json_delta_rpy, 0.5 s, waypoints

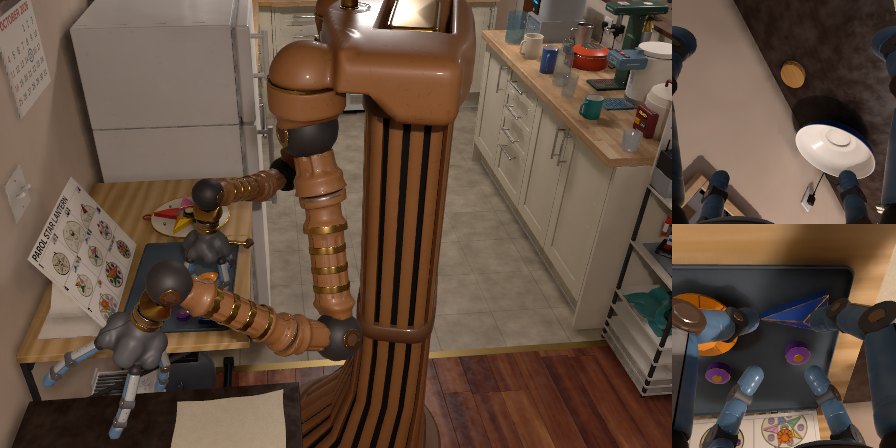R 403 121 88, 9 10 -99, 51 85 13, 72, tips 0 -46 179, 46 0 179, 0 46 179, -46 0 179. L 413 627 246, 52 13 -85, -69 -53 -50, 195, tips 0 110 179, 110 0 179, 0 -110 179, -110 0 179. Base. Camera -169 1426 1192, 13 -83 -55, -99 -16 0

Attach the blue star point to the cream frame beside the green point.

{"right": {"position": {"x": -3.0, "y": 11.4, "z": -23.2}, "rotation": {"roll": -5.9, "pitch": 5.1, "yaw": 2.0}, "thumb": {"thumb_x": 0.0, "thumb_y": -0.7, "thumb_z": -0.3}, "index": {"index_x": 0.4, "index_y": 0.0, "index_z": 0.1}, "middle": {"middle_x": 0.0, "middle_y": 0.4, "middle_z": 0.1}, "ring": {"ring_x": -0.4, "ring_y": 0.0, "ring_z": 0.1}}, "left": {"position": {"x": 0.9, "y": 0.1, "z": -0.6}, "ring": {"ring_x": -0.1, "ring_y": 0.0, "ring_z": 0.0}}, "base": {"forward": -0.1, "left": -0.1, "turn_left": 0.0}}
